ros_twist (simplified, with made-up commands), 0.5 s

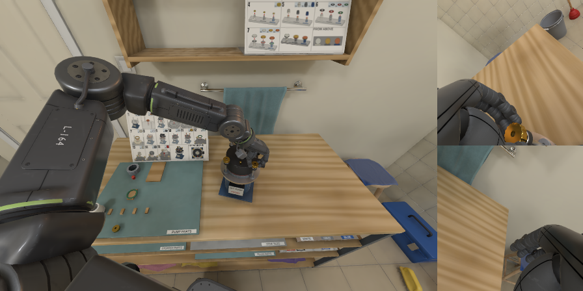R 418 -385 383, 0 0 -100, 100 0 0, 81, tips 13 -10 103, 18 89 104, 3 90 105, -11 90 102, -24 88 86. L 489 6 228, 0 3 -100, -49 87 3, 17, tips 13 -24 104, 20 -53 105, 5 -54 105, -8 -34 48, -18 -34 43. Base. Head 18 42. Camera 132 24 616, 71 23 -67, 31 -95 0

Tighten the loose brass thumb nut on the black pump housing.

right_twist: {linear: {x: 0.000, y: 0.000, z: 0.000}, angular: {x: 0.00, y: 0.00, z: 0.00}}
right_gripper: {position: 0.081}
right_thumb: {thumb_x: 0.000, thumb_y: 0.000, thumb_z: 0.000}
right_index: {index_x: 0.000, index_y: 0.000, index_z: 0.000}
right_middle: {middle_x: 0.000, middle_y: 0.000, middle_z: 0.000}
right_ring: {ring_x: 0.000, ring_y: 0.000, ring_z: 0.000}
right_little: {little_x: 0.000, little_y: 0.000, little_z: 0.000}
left_twist: {linear: {x: 0.001, y: 0.000, z: -0.001}, angular: {x: -0.01, y: 0.02, z: -1.84}}
left_gripper: {position: 0.001}
left_thumb: {thumb_x: 0.001, thumb_y: -0.013, thumb_z: -0.007}
left_index: {index_x: -0.002, index_y: 0.008, index_z: -0.003}
left_middle: {middle_x: -0.001, middle_y: 0.007, middle_z: -0.002}
left_ring: {ring_x: 0.001, ring_y: -0.001, ring_z: -0.002}
left_little: {little_x: 0.000, little_y: 0.000, little_z: 0.000}
cmd_vel: {linear: {x: 0.000, y: 0.000}, angular: {z: 0.000}}
head: {pan: 0.00, tilt: 0.00}
